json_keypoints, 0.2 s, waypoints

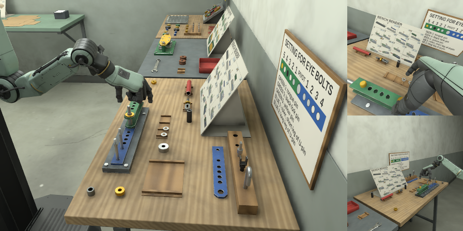R 546 54 143, 0 34 -94, 100 1 1, 67, tips 20 -3 149, 20 113 150, 8 53 89, -13 48 80. Base. Camera 792 -877 626, -9 86 -50, 99 10 -1
{"arm": {"points": [545.7, 13.5, 256.1, 502.8, 53.4, 142.8, 589.3, 54.7, 143.5], "thumb": [20.1, -3.1, 148.9], "index": [19.7, 112.6, 149.9], "middle": [8.3, 52.6, 88.9], "ring": [-13.3, 48.1, 79.6]}, "base": [0.0, 0.0, 0.000]}

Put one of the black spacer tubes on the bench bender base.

{"arm": {"points": [589.1, 39.8, 250.7, 553.0, 72.0, 134.8, 626.7, 70.5, 134.9], "thumb": [20.0, 7.4, 148.9], "index": [19.7, 102.7, 149.9], "middle": [8.3, 52.6, 88.6], "ring": [-13.3, 48.1, 79.7]}, "base": [0.1, 0.0, 0.000]}
